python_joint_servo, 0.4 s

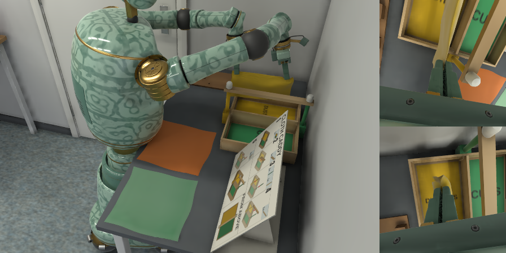R joints 122 20 -122 68 -111 99 -131, 638 -224 213, 15 -31 -94, -60 -79 16, 2. L joints 91 -2 -69 81 119 -119 84, 478 -103 214, 2 -22 -98, -59 -79 16, 3. Torso joints 269. Base. Camera -234 -1086 971, 34 67 -66, 89 -45 0
right.servo_j([2.125, 0.341, -2.124, 1.195, -1.943, 1.721, -2.287])
right.gripper.move(0.002)
left.servo_j([1.596, -0.030, -1.204, 1.416, 2.079, -2.085, 1.458])
left.gripper.move(0.003)
torso.move(0.269)
base.move(0.000, 0.000, 0.000)

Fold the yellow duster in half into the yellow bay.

right.servo_j([2.070, 0.346, -2.250, 1.141, -1.992, 1.760, -2.302])
right.gripper.move(0.005)
left.servo_j([1.434, -0.151, -1.098, 1.220, 1.917, -1.971, 1.165])
left.gripper.move(0.005)
